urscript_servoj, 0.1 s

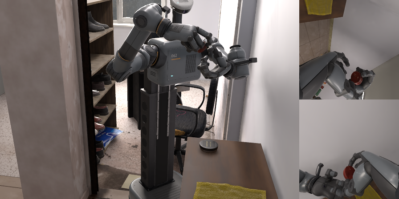R joints 61 69 -4 83 96 -77 26, 642 -317 1398, 19 65 -74, 94 11 33, 22, tips 17 20 107, 26 72 109, 6 45 63, -14 43 56. L joints 80 -2 -21 53 114 -38 99, 640 -300 1375, -15 -66 74, -35 73 58, 28, tips 17 -14 109, 27 -78 109, 6 -40 98, -13 -40 66. Torso joints 689. Camera 1451 -1014 1631, -80 48 -37, 51 86 1
servoj([1.0663, 1.1992, -0.0727, 1.4431, 1.6819, -1.3399, 0.4477]) # right
rq_move(197) # right
set_thumb([0.017, 0.020, 0.107]) # right
set_index([0.026, 0.072, 0.109]) # right
set_middle([0.006, 0.045, 0.063]) # right
set_ring([-0.014, 0.043, 0.056]) # right
servoj([1.3911, -0.0322, -0.3694, 0.9283, 1.9816, -0.6666, 1.7232]) # left
rq_move(180) # left
set_thumb([0.017, -0.014, 0.109]) # left
set_index([0.027, -0.078, 0.109]) # left
set_middle([0.006, -0.040, 0.098]) # left
set_ring([-0.013, -0.040, 0.066]) # left
set_torso([0.689])

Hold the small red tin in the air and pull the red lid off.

rq_move(237) # right
set_thumb([0.021, 0.040, 0.102]) # right
set_index([0.024, 0.052, 0.099]) # right
servoj([1.4358, -0.0262, -0.3929, 0.8843, 2.0367, -0.6525, 1.7032]) # left
set_middle([0.006, -0.041, 0.103]) # left
set_ring([-0.014, -0.040, 0.067]) # left
